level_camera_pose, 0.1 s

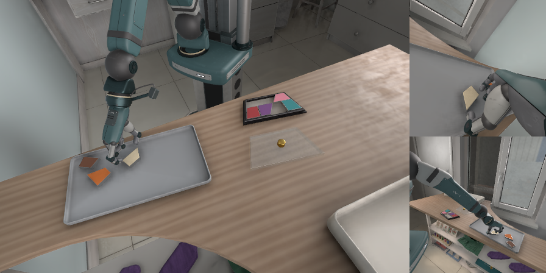R -262 507 359, 5 99 -9, -42 -6 -90, 36, tips 15 12 111, 15 82 113, 6 43 74. Base. Camera 530, -7 78 62, 100 9 0
R434627340505599491458494410036t500500500i500500500m500500500 B500500500

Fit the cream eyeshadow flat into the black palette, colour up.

R436627339491599495479494402036
